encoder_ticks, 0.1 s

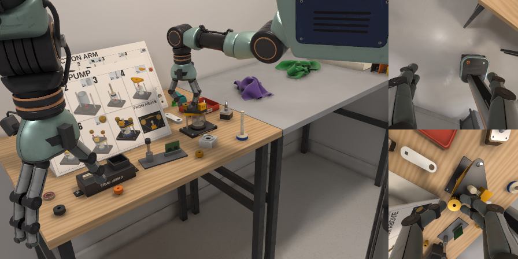R joints 31 15 61 13 -93 164, 572 -369 117, 0 0 -100, -99 -15 0, 25, tips 0 -21 145, 12 21 146, -12 21 147. L joints -40 133 126 -85 34 -41, 376 356 265, 0 0 -100, 0 -100 0, 126, tips 0 75 145, 12 -74 147, -12 -74 147. Torso joints 862. Base. Camera 4 639 586, 42 -79 -45, -89 -45 -5
2405,2222,2745,2195,984,3913,25,0,-21,145,12,21,146,-12,21,147,1594,3559,3477,1082,2439,1582,126,0,75,145,12,-74,147,-12,-74,147,862,0,0,2048

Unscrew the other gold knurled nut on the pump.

2405,2222,2745,2195,984,3911,17,0,-16,145,12,17,146,-12,16,147,1594,3559,3477,1082,2439,1583,126,0,75,145,12,-74,147,-12,-74,147,862,0,0,2048
